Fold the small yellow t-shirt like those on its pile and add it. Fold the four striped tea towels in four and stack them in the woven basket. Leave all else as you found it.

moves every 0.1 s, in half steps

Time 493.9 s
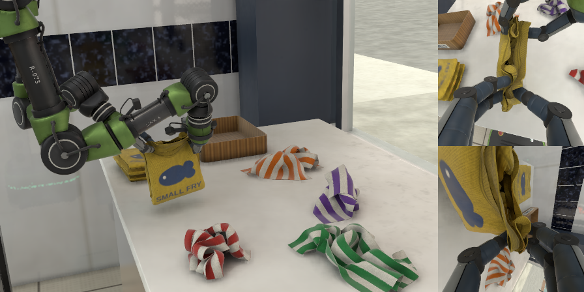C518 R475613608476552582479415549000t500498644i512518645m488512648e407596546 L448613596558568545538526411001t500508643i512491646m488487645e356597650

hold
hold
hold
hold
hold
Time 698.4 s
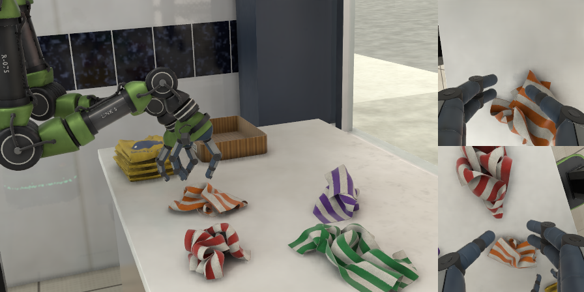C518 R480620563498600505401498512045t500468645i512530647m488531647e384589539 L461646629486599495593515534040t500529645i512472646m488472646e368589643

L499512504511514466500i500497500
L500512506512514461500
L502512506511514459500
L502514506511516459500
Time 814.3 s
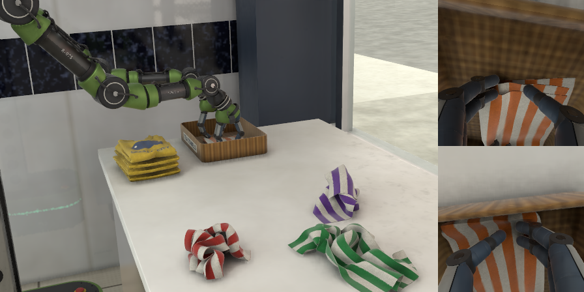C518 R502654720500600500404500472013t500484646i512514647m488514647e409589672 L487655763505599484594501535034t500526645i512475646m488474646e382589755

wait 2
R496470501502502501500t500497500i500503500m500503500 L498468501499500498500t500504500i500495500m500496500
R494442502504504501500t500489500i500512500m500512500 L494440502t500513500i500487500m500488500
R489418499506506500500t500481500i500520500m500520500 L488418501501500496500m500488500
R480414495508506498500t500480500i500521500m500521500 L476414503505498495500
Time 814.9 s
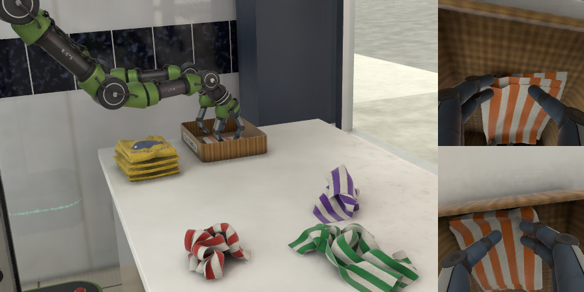C518 R501648720500600502404500473031t500475646i512523647m488524647e408590672 L487649764506598484594500535052t500536645i512466646m488466646e381590755

R469416492507508494500 L463416502509494493500
R460420491508510492500 L453416503510492493500
R456424490507512490500m500503500 L445420503510490493500
R453426488507512490500 L443420506512490492500
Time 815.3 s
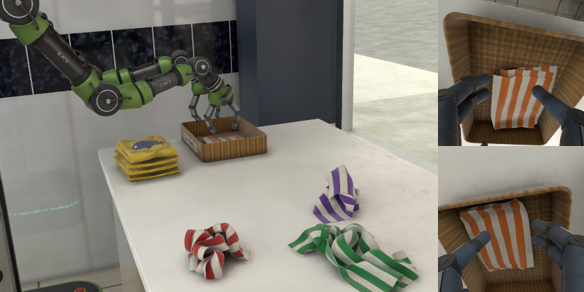C518 R496635719504600506403505478059t500462646i512538647m488538647e402595669 L481636764511599489592494538059t500539645i512463646m488462646e374596754

R453426488507512488500 L441422506512488490500
R453430488505510488500 L445426505512488490500
R464448491504508493500 L459446503
L475468501
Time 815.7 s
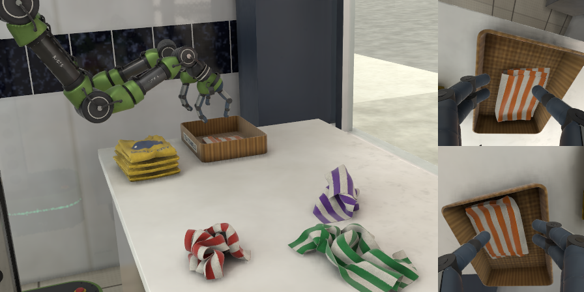C518 R490624717511599509402512484059t500461646i512538647m488538647e396599667 L473625766517598495589487543059t500539645i512462646m488462646e366600752

hold
hold
hold
hold
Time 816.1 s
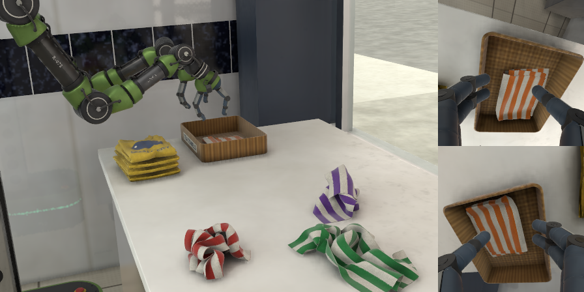C518 R489623717511599509402512485059t500461646i512538647m488538647e396599667 L472623766517599496589487543059t500539645i512462646m488462646e366600752

R498496499 L498496499
R498488499e502490501 L498488499e504490501
R498474499e502476501 L498474499e504474501
R498454501e502458501 L500454500e504458501
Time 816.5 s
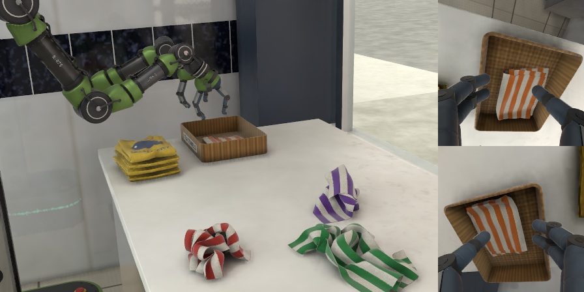C518 R489622717511599509402512485059t500461646i512538647m488538647e396598667 L472622766517599496589487543059t500539645i512462646m488462646e366599752

R498438499e505446503 L498438501e506444500
R498430499e505440503 L498430501e506440500
R498434499e502440501 L498434499e506440500
R498438499e502440501 L498438499e504440501
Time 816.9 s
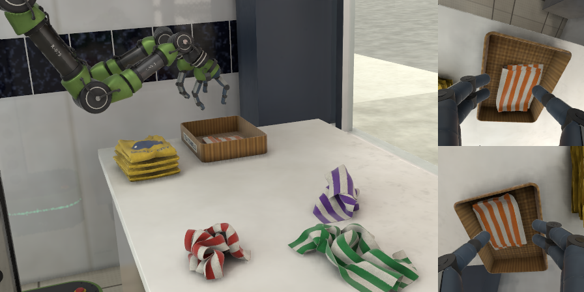C518 R489612717511599509402512485059t500461646i512538647m488538647e396590667 L472612766517598496589486543059t500539645i512462646m488462646e367591752

R498442501e502440501 L498442499e504440501
R498442501e502440501 L498442499e502440501
R498446501e500442500 L498448499e502442499
R498458499e498448499 L498460499e500448500
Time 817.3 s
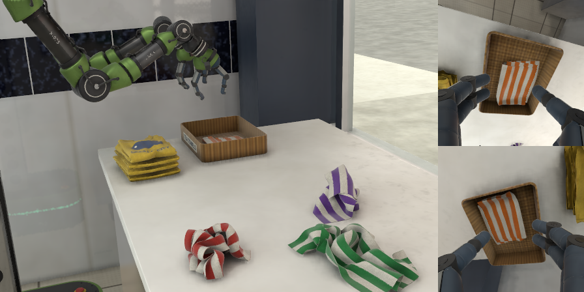C518 R489603717511599509402512485059t500461646i512538647m488538647e396581667 L472603766517599496589487543059t500539645i512462646m488462646e367582752

R498476499
hold
hold
L498496501
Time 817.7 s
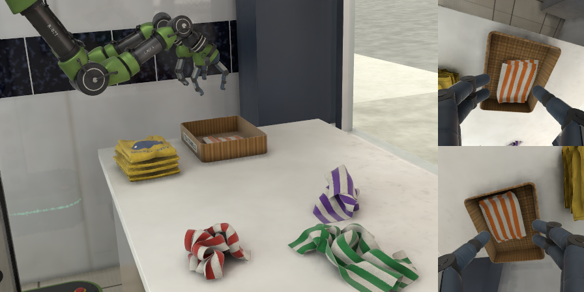C518 R489601717511599509402512485059t500461646i512538647m488538647e396577667 L472601766517599496589487543059t500539645i512462646m488462646e366578752

hold
hold
hold
R465508479498500501500 L459506495501500504500
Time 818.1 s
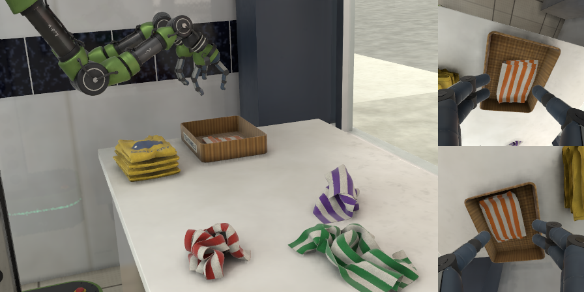C518 R489601717511599509402512485059t500461646i512538647m488538647e396577667 L472601766517599496589487543059t500539645i512462646m488462646e366578752

R432518457497502503500 L419516492502498506500
R402526439495502505500 L385526489503498510500
R389526432495502505500 L370528487503498510500
R385528431494502508500 L365528486503498510500
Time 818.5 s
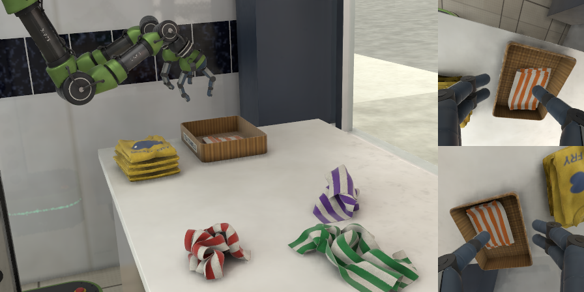C518 R475604708509599507402510486060t500461646i512538647m488538647e386583661 L456604764513599498589490544059t500539645i512462646m488462646e355583751

R387530430494502508500 L367530486503498512500
R389532430494502508500 L368532488501498512500
R389532430494502508500 L370532489501498512500
R389532430494502508500 L368530488501498512500
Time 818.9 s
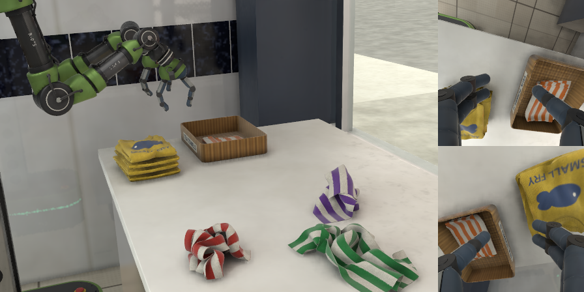C518 R458610698505600504401506487060t500461646i512538647m488538647e371588652 L435610762507600499589494545059t500539645i512462646m488462646e338588749

R387532430494502508500 L368530488503498512500
R387532430492502508500 L367530486503498512500
R392530433 L374528488503498512500
R422520451495502505500 L406520491
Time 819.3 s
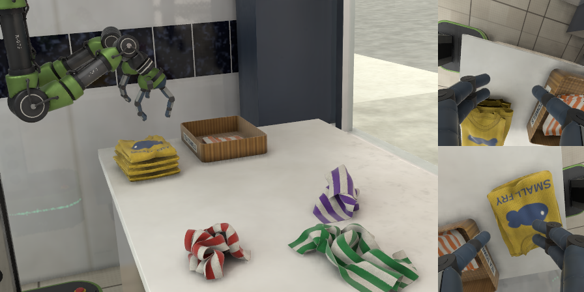C518 R441615687502600501401502487060t500461646i512538647m488538647e355590642 L415614760502600500589498546059t500539645i512462646m488462646e320589747

R454510471
R482504488499500502500
R495502497
hold
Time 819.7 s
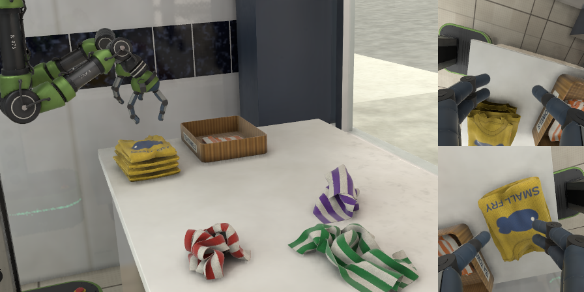C518 R437616685501600500401501488060t500461646i512538647m488538647e350589639 L411615760500600501589500546059t500539645i512462646m488462646e314589747

hold
hold
B500497500
B500492500
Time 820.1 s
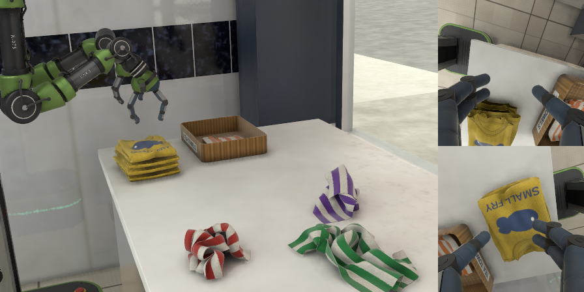C518 R437615684501600500401501488060t500461646i512538647m488538647e351589639 L411615760500600501589500546059t500539645i512462646m488462646e314589747

B500485500
B500479500
L500498494500500500500 B500473500
B500468501
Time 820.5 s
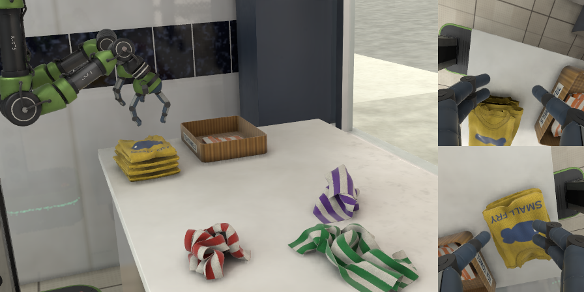C518 R440615676500600500401500488060t500461646i512538647m488538647e353589631 L414615751500600500589500546059t500539645i512462646m488462646e317589739

B501463501
B501458501
B500453500
B500448501
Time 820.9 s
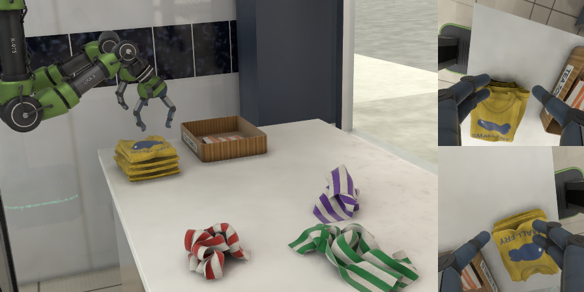C518 R446615659500600500401500487060t500461646i512538647m488538647e359589615 L419615734500600500589500546059t500539645i512462646m488462646e322589723

B501444501
B501440501
B500437501
B500434501
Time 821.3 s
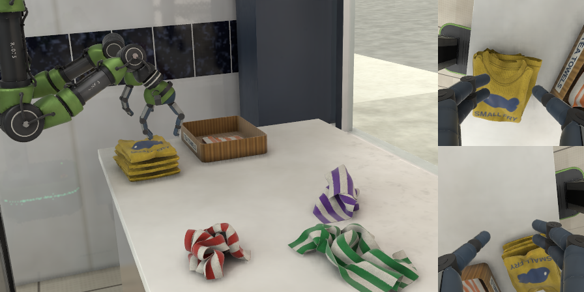C518 R454616635500600500401500487060t500461646i512538647m488538647e367589592 L427615710500600500589500547059t500539645i512462646m488462646e330589699

B501431501
B501429501
B501427501
B500427501
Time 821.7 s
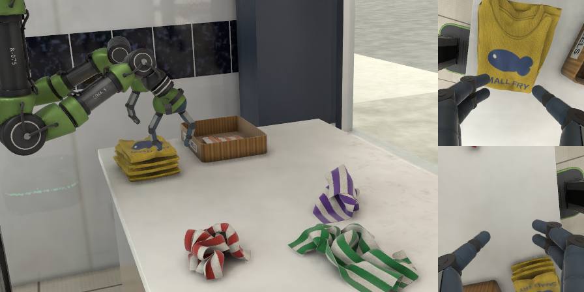C518 R464615607500600500401500487060t500461646i512538647m488538647e377589564 L437615682500600500588500547059t500539645i512462646m488462646e339589672

B501426501
B501426501
B501426501
L499500498 B500427501
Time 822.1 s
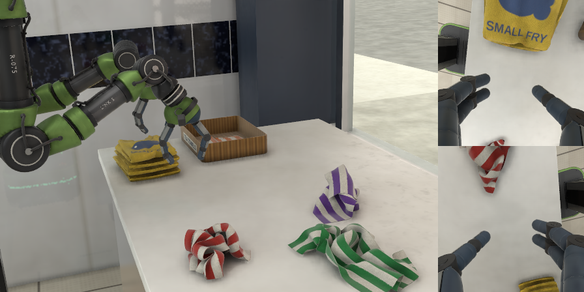C518 R474616578500600500401500486060t500461646i512538647m488538647e387589535 L447615653500600500588500547059t500539645i512462646m488462646e349589642

B500429501
B500431501
B501433501
B501436501
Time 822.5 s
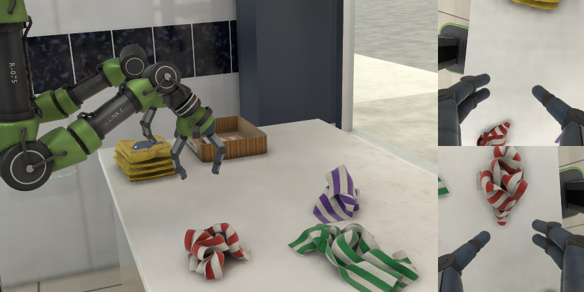C518 R484615551500600500401501486060t500461646i512538647m488538647e397589508 L456615626500600500588500547059t500539645i512462646m488462646e359589615

B501440501
B500443501
B500447500
B500452500
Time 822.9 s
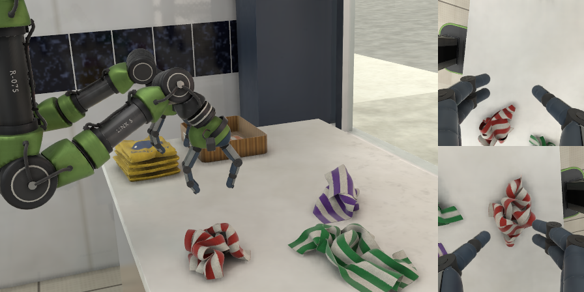C518 R492616529500600500401500486060t500461646i512538647m488538647e405589485 L464615604500600500588500547059t500539645i512462646m488462646e367589592

B501457501
B501462501
B500467500
B500473500
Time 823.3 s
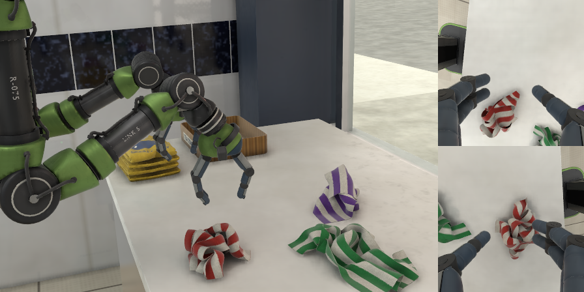C518 R497616515500600500401500486060t500461646i512538647m488538647e411589470 L470615590500600500588500548059t500539645i512462646m488462646e372589577

B500478501
B500484500
B500490500
hold
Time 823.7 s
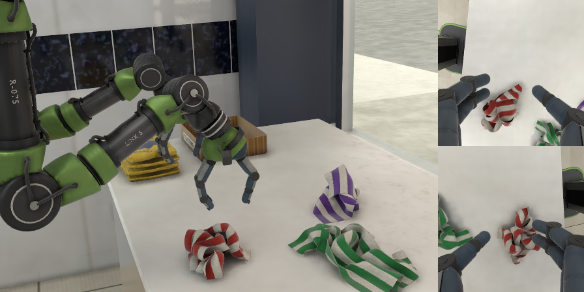C518 R499616509500600500401500486060t500461646i512538647m488538647e413589463 L471615584500600501588500548059t500539645i512462646m488462646e375589570

hold
L499504502
R492500502501506498500 L509524489500506500500
R487502499504514493500 L522546475500510500500
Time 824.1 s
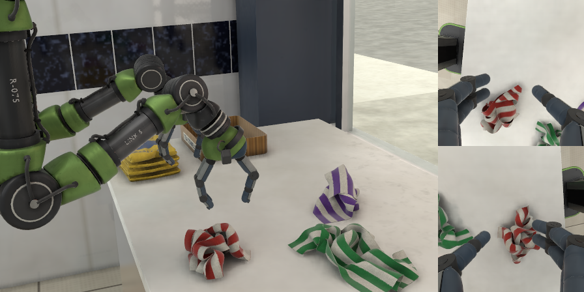C518 R499616510501600500401501487060t500461646i512538647m488538647e413589463 L472617584500600500588500547059t500539645i512462646m488462646e375589570

R483504499506520490500 L531566464500516500500
R481506499506522490500 L537576461500518500500
R481506499506522490500 L537578462499518498500
R482506501506522490500 L538580464499518498500
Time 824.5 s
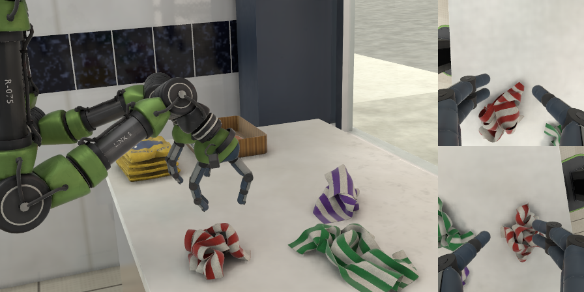C518 R496616510506600503400507499060t500461646i512538647m488538647e410589460 L478629578500600500592500538059t500539645i512462646m488462646e377589570

R482506501505522488500 L538580464499518498500
R480506502505522488500 L537580462499518498500
R480506502505524488500 L539580460499518498500
R479506500507524490500 L537578462499516498500
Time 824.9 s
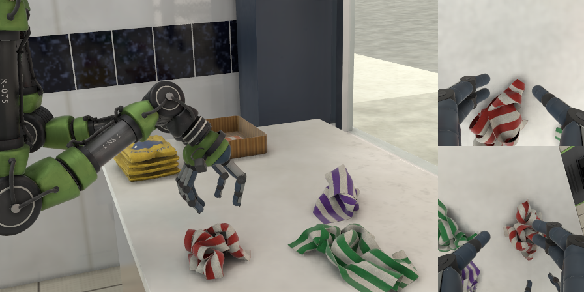C518 R494618510513599505401512511060t500461646i512538647m488538647e406588456 L484641573500600500596500529059t500539645i512462646m488462646e380589570

R478504502509526487500 L531574468498514499500
R474506503511528487500 L524568475
R468508505512530484500 L516562483
R468508505512532484500 L511556487500502500500
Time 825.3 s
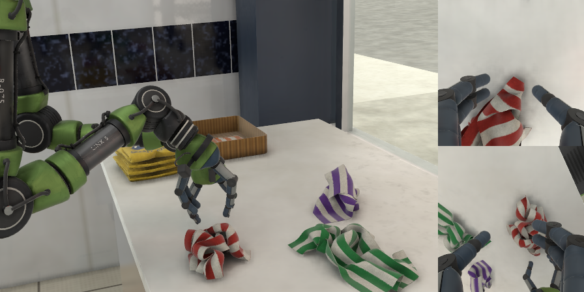C518 R490619511521597507405518527060t500461646i512538647m488538647e404587451 L488652569500600500597500525059t500539645i512462646m488462646e385589570

R474506503511524488500 L506538492
hold
R494500502503506497500 L499508498
hold
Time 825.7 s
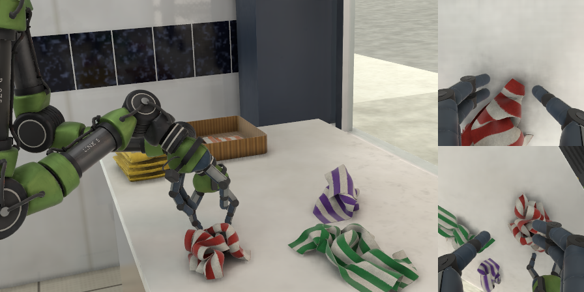C518 R488619511526596509409521535060t500461646i512538647m488538647e403586448 L489656568500600500597500524059t500539645i512462646m488462646e386589570

R498498501
hold
hold
L498504499
L497512497
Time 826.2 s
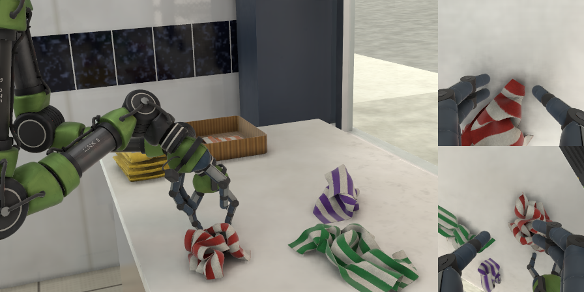C518 R488619512526596509409521536060t500461646i512538647m488538647e403586448 L489656568500600500597500524059t500539645i512462646m488462646e386589570

L497518497
L497518497
L498512499
L499506498
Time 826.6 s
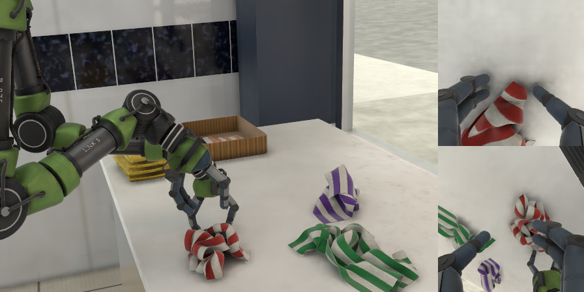C518 R488619512526596509409521535060t500461646i512538647m488538647e403586448 L489659567500600500597500524059t500539645i512462646m488462646e387589570

hold
hold
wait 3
Lt500495500i500505500m500505500
L499498498
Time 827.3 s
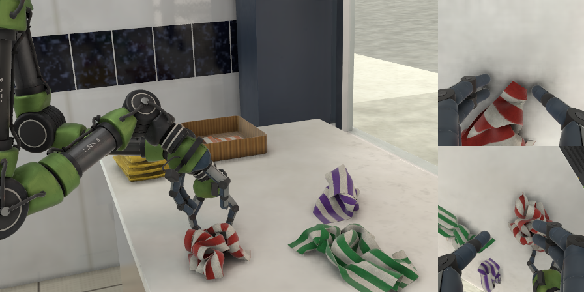C518 R488619512526596509409521535060t500461646i512538647m488538647e403586448 L489659567500600500597500524056t500537645i512464646m488464646e387589570

L501498498
Lt500495500i500504500m500505500
L503500497t500495500i500505500m500505500
hold
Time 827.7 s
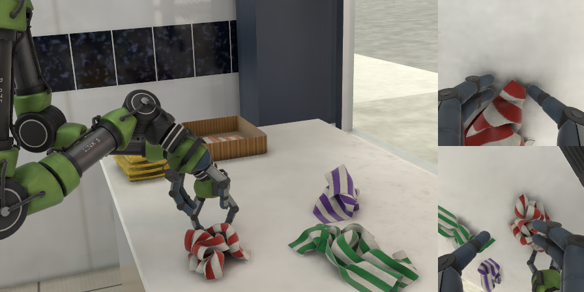C518 R488619512526596509409521535060t500461646i512538647m488538647e403586448 L489659567500600500597500524045t500532645i512469646m488470646e387589570

Lt500496500i500504500m500505500
Lt500496500i500504500m500505500
Lt500496500i500504500
L498500499t500496500i500504500m500504500
